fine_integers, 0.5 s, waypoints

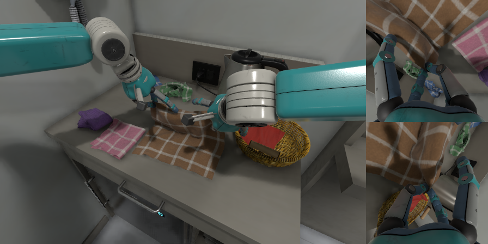R 522 1 237, 67 15 -72, 71 -41 57, 0, tips 0 -6 123, 75 0 122, 0 8 123, -75 0 122. L 551 195 233, 39 -18 -90, -87 25 -42, 0, tips 0 3 124, 76 0 121, 0 -4 127, -75 0 122. Base. Head 13 41. Camera 158 18 531, 73 16 -66, 22 -98 0
52208,129,23697,22153,15185,9954,3,0,-559,12279,7546,0,12194,0,784,12346,-7508,0,12185,55122,19461,23317,-17151,23125,-5704,0,0,311,12357,7573,0,12144,0,-442,12720,-7546,0,12181,0,0,0,2185,7212

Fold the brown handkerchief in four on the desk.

50945,287,23389,20402,15389,10658,0,0,270,11815,7535,0,12201,0,-517,11588,-7564,0,12241,53097,19785,23165,-16585,21797,-7168,0,0,-1538,11036,7540,0,12158,0,2855,10472,-7579,0,12216,32,3,0,2207,7221
